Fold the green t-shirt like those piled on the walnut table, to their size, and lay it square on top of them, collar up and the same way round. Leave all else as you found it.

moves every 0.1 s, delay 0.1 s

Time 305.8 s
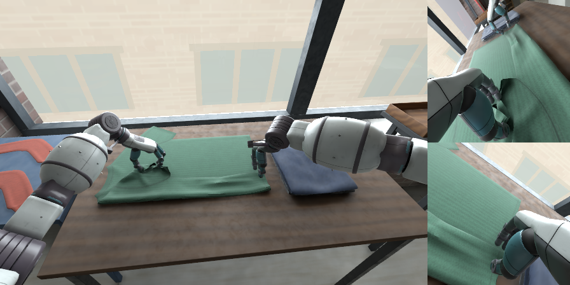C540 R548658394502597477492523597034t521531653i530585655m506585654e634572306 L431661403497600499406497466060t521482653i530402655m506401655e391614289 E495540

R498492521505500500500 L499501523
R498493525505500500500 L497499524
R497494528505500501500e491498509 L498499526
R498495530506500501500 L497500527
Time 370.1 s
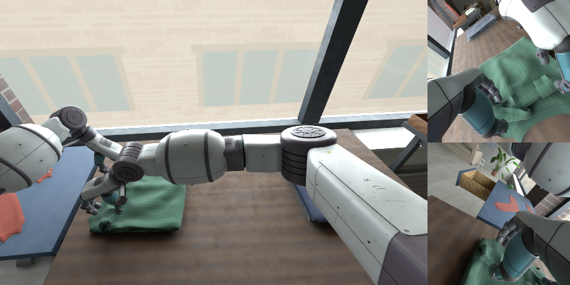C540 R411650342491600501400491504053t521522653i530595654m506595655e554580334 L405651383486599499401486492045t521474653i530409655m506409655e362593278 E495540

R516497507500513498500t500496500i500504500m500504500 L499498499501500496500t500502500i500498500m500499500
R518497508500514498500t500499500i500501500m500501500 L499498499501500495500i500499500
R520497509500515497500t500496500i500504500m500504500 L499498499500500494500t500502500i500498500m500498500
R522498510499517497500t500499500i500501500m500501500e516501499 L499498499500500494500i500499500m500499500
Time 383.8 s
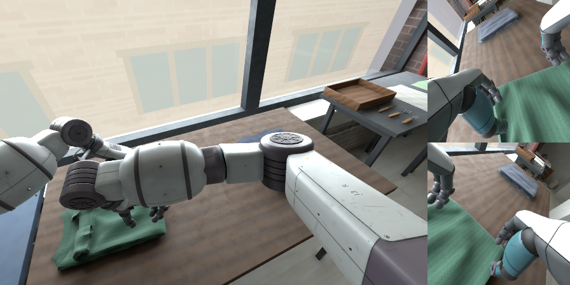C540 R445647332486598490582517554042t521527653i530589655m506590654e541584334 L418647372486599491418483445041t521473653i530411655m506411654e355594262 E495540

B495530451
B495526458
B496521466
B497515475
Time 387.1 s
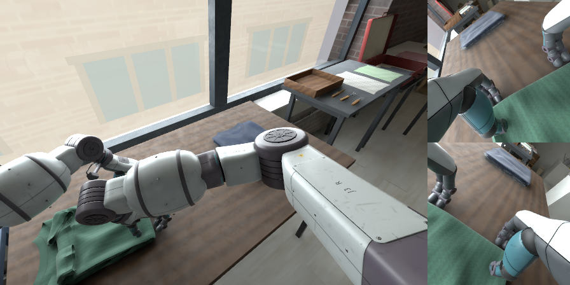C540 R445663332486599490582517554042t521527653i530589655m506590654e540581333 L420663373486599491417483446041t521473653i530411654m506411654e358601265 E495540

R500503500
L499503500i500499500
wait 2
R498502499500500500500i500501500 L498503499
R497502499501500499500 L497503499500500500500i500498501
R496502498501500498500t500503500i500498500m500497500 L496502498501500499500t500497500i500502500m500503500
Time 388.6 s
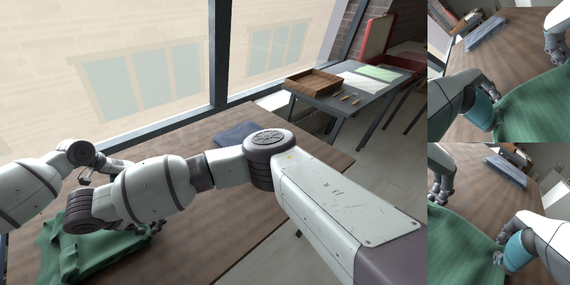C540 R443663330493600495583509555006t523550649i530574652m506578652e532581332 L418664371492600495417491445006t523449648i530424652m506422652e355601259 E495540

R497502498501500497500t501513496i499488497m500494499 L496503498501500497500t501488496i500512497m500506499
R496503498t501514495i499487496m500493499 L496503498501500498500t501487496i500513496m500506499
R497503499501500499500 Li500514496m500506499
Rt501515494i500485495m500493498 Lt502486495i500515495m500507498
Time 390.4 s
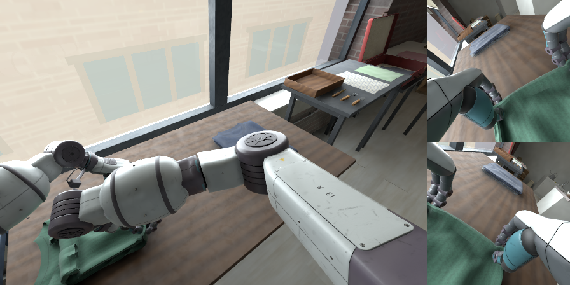C540 R442658329498600499583502556002t523550651i530574654m506572653e529582331 L416659370498600499417498444002t523448651i530426654m506427654e352600255 E495540

R499478498502498496500t501520492m500493497e487467506 L497478497502499496500t502481492
R498477499502498496500m500492497e485465505 L496476497503498496500
R498475500502499496500i499482493e485463505 L495475496503498496500
R499474499502499495500e485463503 L495475496503498496500
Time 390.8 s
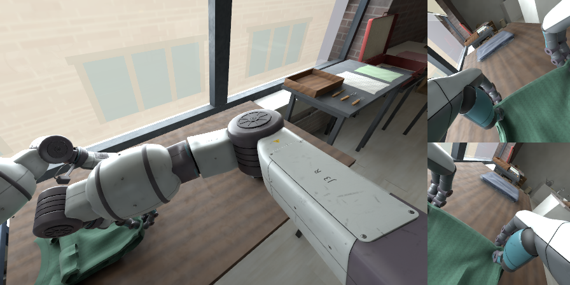C540 R441649329503600503581496558002t524550651i531573654m506571654e524570333 L415649369503600503418504442002t523448650i530426654m506427654e349596251 E495540

R499473499503498495500i499481493e485464502 L495474497503498495500
R499474499503498496500e486464500 L496473497503498495500
R499477498502498496500t501521492e487467499 L497477497502499496500
R499476500502499496500e488467498 L496476498502499497500
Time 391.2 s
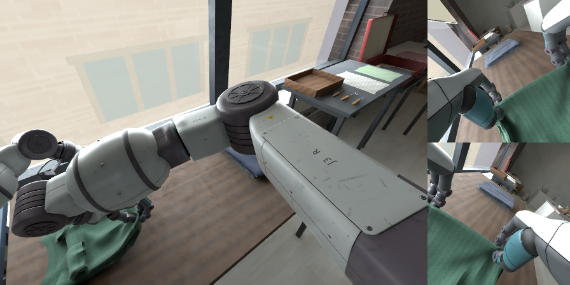C540 R441638329509599507580489560002t524550651i531573655m506571654e519555334 L413639368509599507420512441002t523448650i530426654m506427654e345593247 E495540

R500479500502499496500e489472498 L497480497502499496500
R499481500502499497500t501522491i498481493m500492497e491475498 L497482497502499497500
R499484500501499497500e493479498 L497484498502499497500
R500486500501499497500e494482497 L498485499502499498500
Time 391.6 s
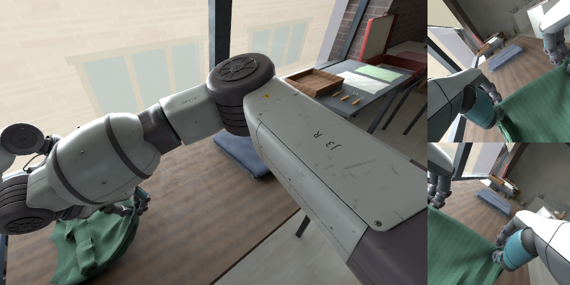C540 R441630329513599510578483560002t524550652i530573655m506571654e514543334 L412630367513599510422517440001t523448650i530426654m506427654e343589243 E495540

R500491499501499498500i499480492e496488498 L499491499501499498500
Rm501492496e498494499
hold
hold
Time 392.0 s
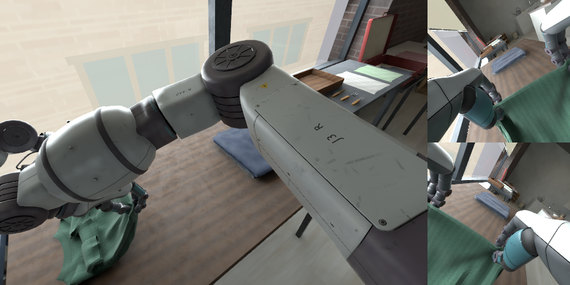C540 R441627329515598511577481561001t523550652i529573655m506570654e512538333 L412627366515598512423519439001t523448650i530426654m506427654e342588242 E495540

hold
R501500500t501523491
hold
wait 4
R500494500501499499500 L499494499501499499500
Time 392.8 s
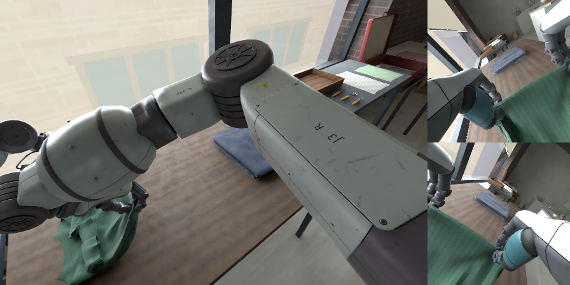C540 R441627329515598511577481561001t523550652i529573655m506570654e513538333 L412627366515598512423519439001t523448650i530426654m506427654e342588242 E495540

R501488501501498498500e497484498 L499487499501498498500
R502482501502497498500e497477497 L498482498502497498500
R502481501502497497500e497476496 L498481497502497498500
R503478501503496497500e498475496 L498479497503496497500
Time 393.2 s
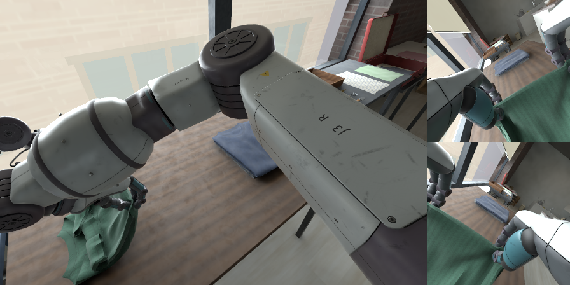C540 R442621329517598514574478563001t523550652i529573655m506570654e512532332 L411622366517598514425522437001t523448650i530426654m506427654e341586241 E495540

R503477502503496497500e497473495 L498477497503495496500
R504475502503495496500e499471495 L498476497503495496500
R504472503503495496500e498469493 L497472497504495496500
R505471504504494496500e501468493 L498471497504494496500
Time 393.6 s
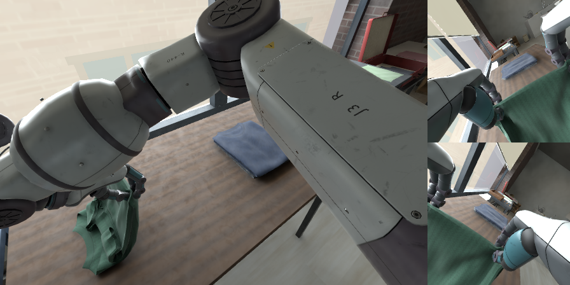C540 R444611330521596519569472567001t523550652i529573655m506570654e511521330 L410612365521596519431528434001t522448650i530426654m506427654e338582236 E495540

R506469505504494496500e502467492 L499469496504494496500
R508468507505493495500e504468492 L500468497505493496500
R509467509505493495500e507468492 L500467499506492495500
R510467511505492495500e512467493 L502467500506492495500
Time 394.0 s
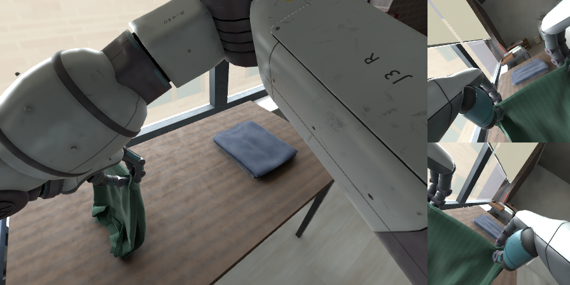C540 R446599333524593528560463571001t523550652i529573655m506570654e512508327 L410599365524593528439536429001t522448650i530426654m506427654e335575231 E495540

R512467513505491496500 L503468501505491496500
R514469515506490496500e522477498 L505469502505490496500
R517469518506490496500e528482501 L506469504506490496500
R519472522506489496500e534487504 L509472507506490496500
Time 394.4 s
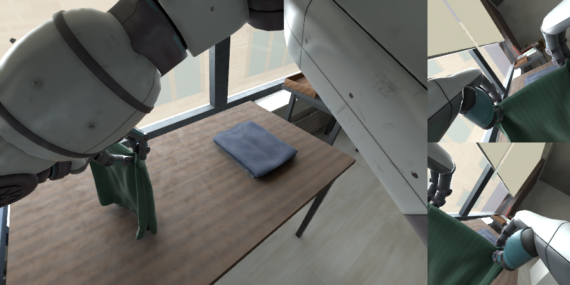C540 R451585339525589538548455575001t523550652i529573655m506570654e519496325 L411585365525589537451545425001t522448650i530426654m506427654e333569227 E495540

R520471527506489497500e540486504 L512471510506489497500
R522475530505488498500e538469493 L514474512506488498500
R524477532505488498500e537462487 L515477513506487498500
R523480531505488498500e537468488 L515481513505487498500
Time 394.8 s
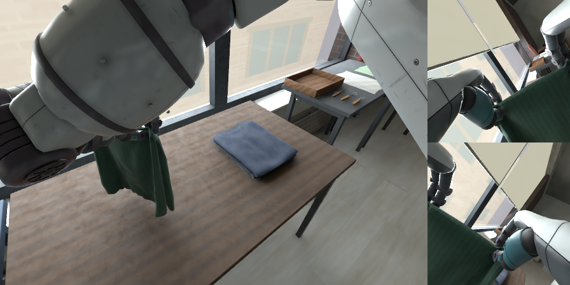C540 R460574351522585548534447578000t524550652i529573655m506569653e534488325 L416574370522585548466553422001t521448650i530426654m506427654e334571230 E495540

R522485531505488499500e543484496 L515485513504488499500
R522488533504488499500e549495501 L515488514504488500500m501509496
R522490535503488500500e550498500 L516490515504488500500
R521491535503488500500e546497497 L517491515504487500500i499518493
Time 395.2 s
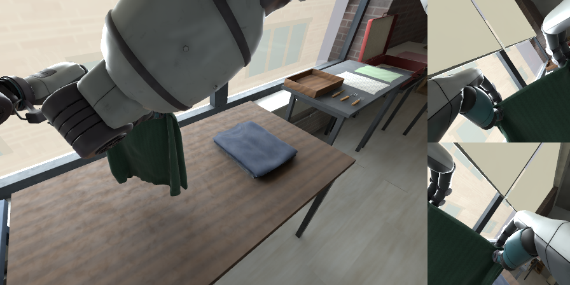C540 R468568365515582556519442579000t524550652i529573655m506569653e551480323 L422568376514582556480558421001t521448650i530426654m506427654e339582242 E495540

R520490533504488500500e545496495 L516491514503488500500
R519492531504488500500e542497494 L516492513503488500500
R518493531503488501500e542500494 L516494513503489500500
R517495532502489501500e545508497 L516495514502489501500
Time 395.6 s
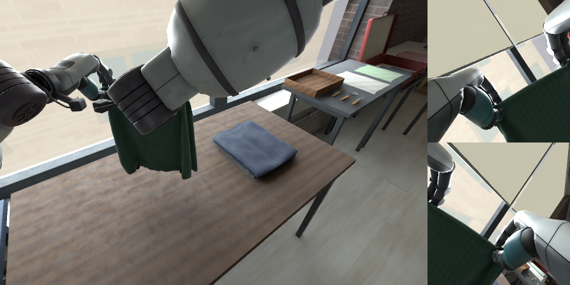C540 R476564378506579561506438579000t524550652i529573655m506569653e568478321 L428564382506579561494562421001t521448650i529427654m506427654e349592256 E495540

R516496531502490501500e548521502 L515496514501490501500
R516499529501491501500e544524502 L516498513501490501500
R514498528501491501500e537516498 L515497512502491501500
R512498525501492501500e529510496 L513497511502492501500
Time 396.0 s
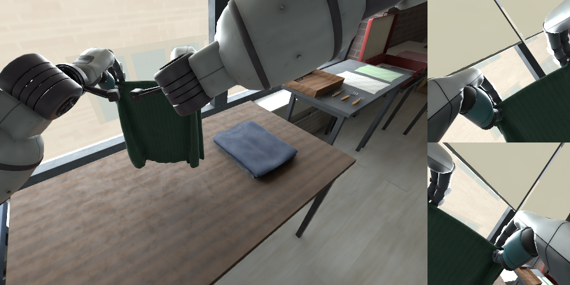C540 R482562390497578563495437578000t524550652i529573655m506569653e585484320 L434562387497578563505563423001t520448650i529427654m506427654e359598269 E495540

R510499522501492501500e524509496 L510498510501493501500
R509501519501493501500 L509500509500493500500
R508500517501494501500e522515499 L509500508500494500500
R505501511e515513501
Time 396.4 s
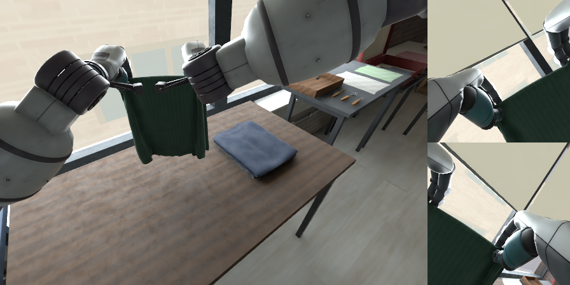C540 R485561399491577563487436576000t525550652i529573655m506569653e595488319 L438562392490577563513564424001t520448650i529427654m506427654e368601279 E495540

R503501505
L499500499
hold
hold
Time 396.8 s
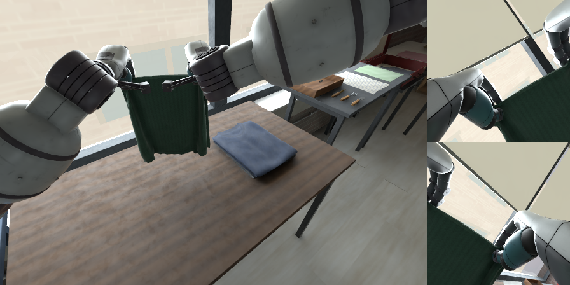C540 R486562401489577563486436575000t525550652i529573655m506569653e599491319 L439562393489577563514564424001t520448650i529427654m506427654e370601281 E495540

hold
R501501501
hold
R500500500
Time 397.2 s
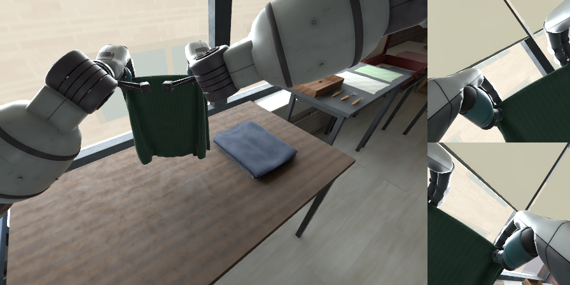C540 R486562401489577563487436575000t525550652i529573655m506569653e599491319 L439562393489577563513564424001t520448650i529427654m506427654e370601281 E495540

hold
hold
hold
hold
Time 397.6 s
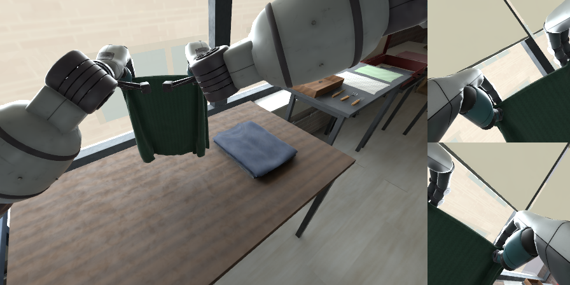C540 R486562401489577563487436575000t525550652i529573655m506569653e599491319 L439562393489577563513564424001t520448650i529427654m506427654e370601281 E495540

hold
hold
hold
hold
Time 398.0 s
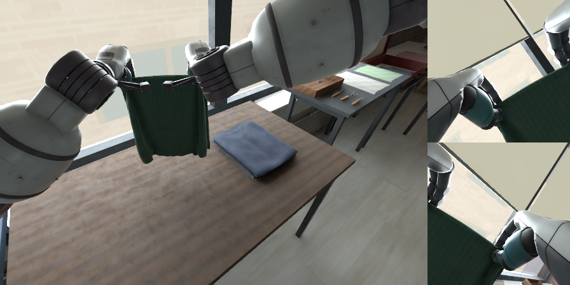C540 R486562401489577563487436575000t525550652i529573655m506569653e599491319 L439562393489577563513564424001t520448650i529427654m506427654e370601281 E495540

hold
hold
hold
hold
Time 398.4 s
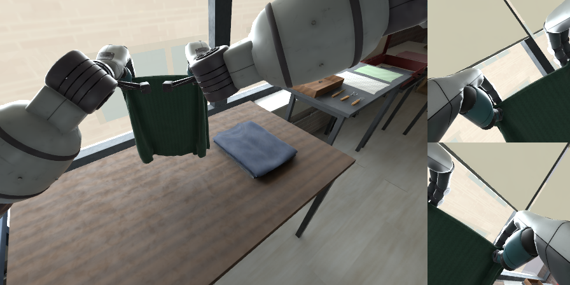C540 R486562401489577563487436575000t525550652i529573655m506569653e599491319 L439562393489577563513564424001t520448650i529427654m506427654e370601281 E495540

hold
hold
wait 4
B500499500
B501497501
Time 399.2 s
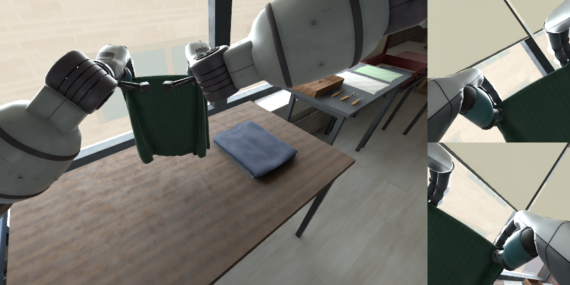C540 R486562401489577563487436575000t525550652i529573655m506569653e599491319 L439562393489577563513564424001t520448650i529427654m506427654e370601281 E495540

B501495502
B502492503
B503490503
B504487504
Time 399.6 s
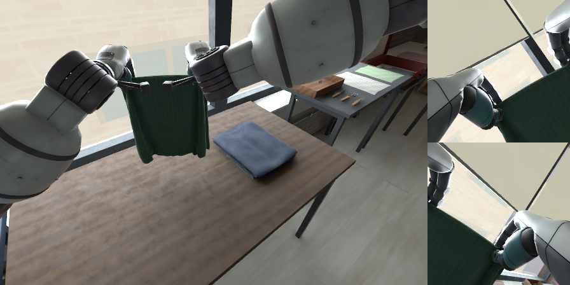C540 R486562401489577563487436575000t525550652i529573655m506569653e599491319 L439562393489577563514564424001t520448650i529427654m506427654e371601281 E495540

B504485505
B505482506
B505480507
B506477508
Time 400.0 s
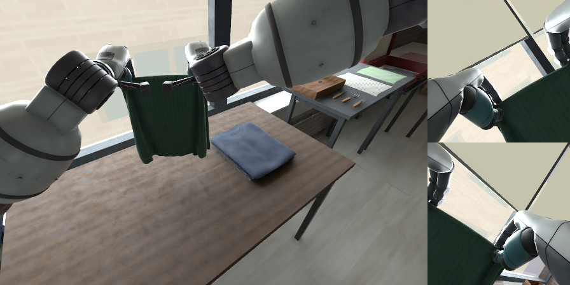C540 R486562401489577563487436575000t525550652i529573655m506569653e599491319 L439562393489577563514564424001t520448650i529427654m506427654e370601281 E495540

B507475509
B508473509
B508472509
B508470510
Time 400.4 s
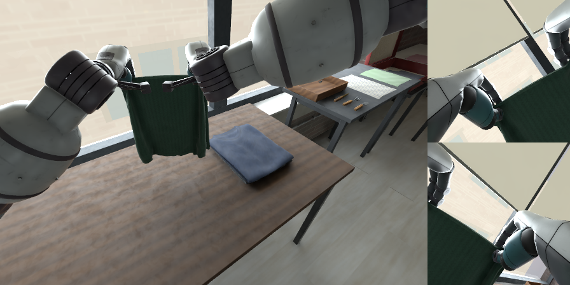C540 R486562401489577563487436575000t525550652i529573655m506569653e599491319 L439562393489577563513564424001t520448650i529427654m506427654e370601281 E495540

B508468511
B509466512
B510464512
B511463512
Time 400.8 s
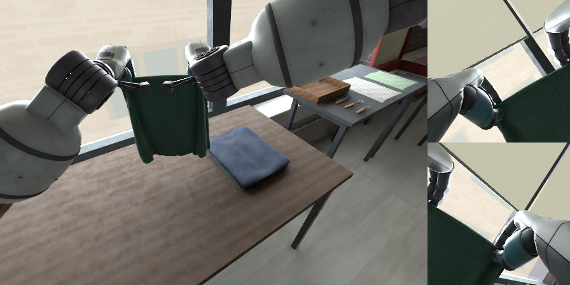C540 R486562401489577563487436575000t525550652i529573655m506569653e599491319 L439562393489577563514564424001t520448650i529427654m506427654e370601281 E495540

B511462513
B511461514
B511460514
B511459514
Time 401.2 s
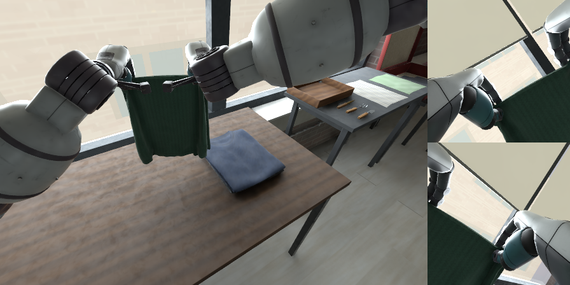C540 R486562401489577563487436576000t525550652i529573655m506569653e599491319 L439562393489577563513564424001t520448650i529427654m506427654e370601281 E495540

B511458514
B512458514
B512458514
B512458514
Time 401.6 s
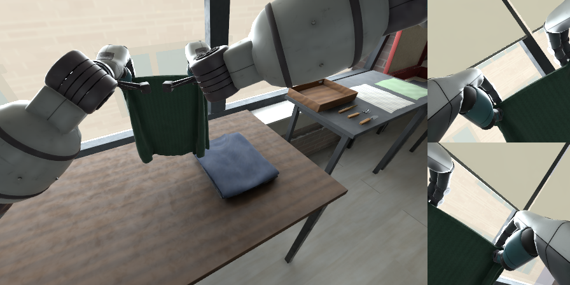C540 R486562401489577563487436575000t525550652i529573655m506568653e599491319 L439562393489577563513564424001t520448650i529427654m506427654e370601281 E495540

B512457515
B512457515
B511458514
B511459514
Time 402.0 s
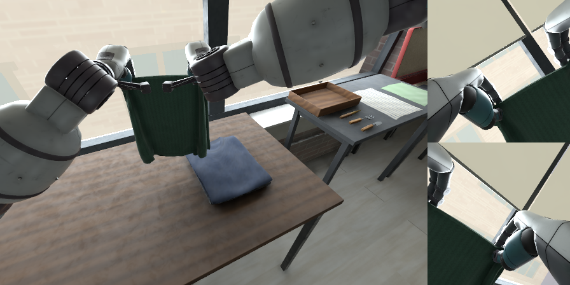C540 R486562401489577563487436575000t525550652i529573655m506568653e599491319 L439562393489577563513564424001t520448650i529427654m506427654e370601281 E495540

B511459514
B511460514
B511461513
B511462513
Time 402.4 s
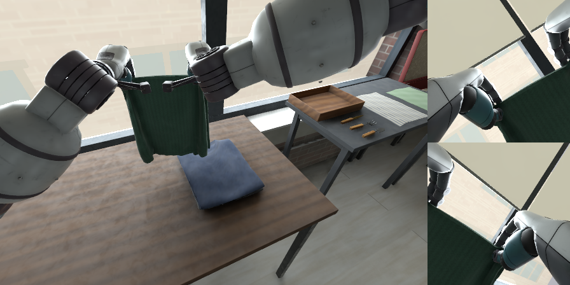C540 R486562401489577563487436575000t525550652i529573655m506568653e599491319 L439562393489577563513564424001t520448650i529427654m506427654e370601281 E495540

B511463512
B510465512
B509466511
B508468511
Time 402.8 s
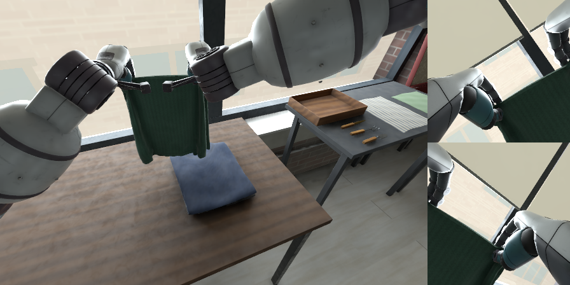C540 R486562401489577563487436575000t525550652i529573655m506568653e599491319 L439562393489577563513564424001t520448650i529427654m506427654e370601281 E495540

B508469510
B508471510
B508473509
B507476508
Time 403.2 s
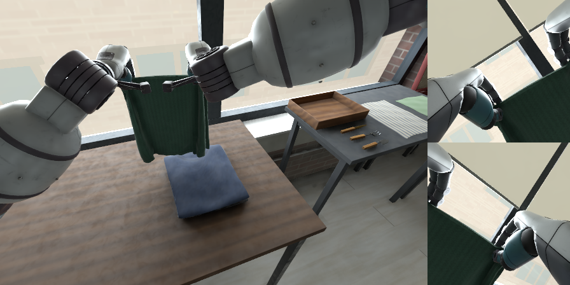C540 R486562401489577563487436575000t525550652i529573655m506568653e599491319 L439562393489577563513564424001t520448650i529428654m506427654e370601281 E495540

B506478507
B505480507
B505483506
B504485505
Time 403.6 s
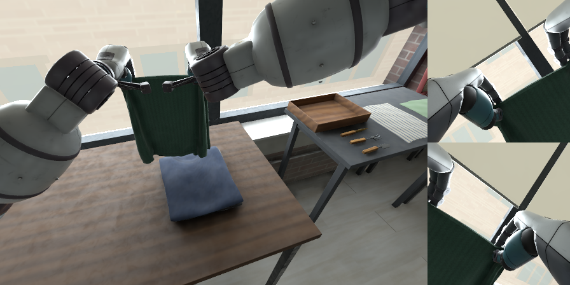C540 R486562401489577563487436576000t525550652i529573655m506568653e599491319 L439562393489577563513564424001t520448650i529428654m506427654e370601281 E495540

B503487504
B503490504
B502493503
B501495502
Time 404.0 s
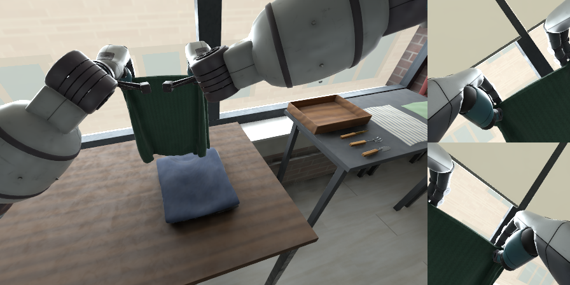C540 R486562401489577563487436576000t525550652i529573655m506568653e599491319 L439562393489577563513564424001t520448650i529428654m506427654e370601281 E495540

hold
hold
hold
hold
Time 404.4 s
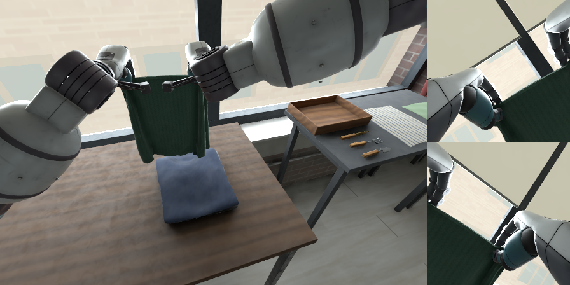C540 R486562401489577563487436575000t525550652i529573655m506568653e599491319 L439562393489577563513564424001t520448650i529428654m506427654e370601281 E495540

hold
hold
hold
hold
hold
